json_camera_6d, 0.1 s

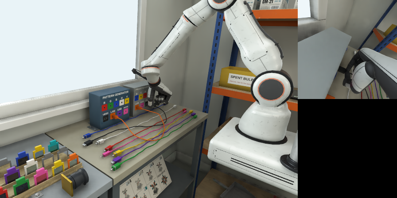R 28 49 1141, -20 89 42, 65 -20 73, 0, tips 23 56 154, 26 77 157, 9 64 91, -14 60 81, -31 59 73. Base. Camera 427, 6 -95 -30
{"arm": {"position": [0.028, 0.049, 1.141], "rotation": [-0.729, -0.418, 0.541, 0.654, -0.196, 0.731], "gripper": 0.000, "thumb": [0.023, 0.056, 0.154], "index": [0.026, 0.077, 0.157], "middle": [0.009, 0.064, 0.091], "ring": [-0.014, 0.060, 0.081], "little": [-0.031, 0.059, 0.073]}, "base": [0.000, 0.000, 0.000]}

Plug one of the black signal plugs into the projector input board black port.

{"arm": {"position": [0.025, 0.047, 1.143], "rotation": [-0.727, -0.419, 0.544, 0.657, -0.195, 0.728], "gripper": 0.000, "thumb": [0.025, 0.062, 0.151], "index": [0.027, 0.071, 0.154], "middle": [0.009, 0.064, 0.090], "ring": [-0.014, 0.061, 0.079], "little": [-0.031, 0.059, 0.073]}, "base": [0.000, 0.000, 0.000]}
